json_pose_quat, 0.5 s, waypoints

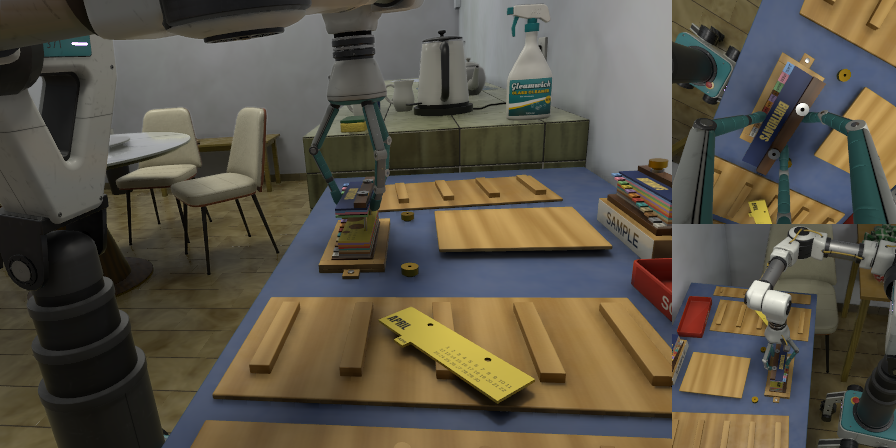R 448 153 883, 0 0 -100, 99 10 0, 57, tips 0 -37 200, 29 17 199, -30 17 199. Camera 606 -539 1084, -27 91 -32, 96 26 -8
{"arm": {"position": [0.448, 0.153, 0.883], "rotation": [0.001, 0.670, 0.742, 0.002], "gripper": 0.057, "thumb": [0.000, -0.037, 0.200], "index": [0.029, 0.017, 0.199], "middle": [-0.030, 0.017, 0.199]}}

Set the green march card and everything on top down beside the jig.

{"arm": {"position": [0.422, -0.045, 0.895], "rotation": [-0.005, 0.670, 0.742, 0.006], "gripper": 0.042, "thumb": [0.000, -0.032, 0.199], "index": [0.028, 0.014, 0.199], "middle": [-0.029, 0.014, 0.199]}}
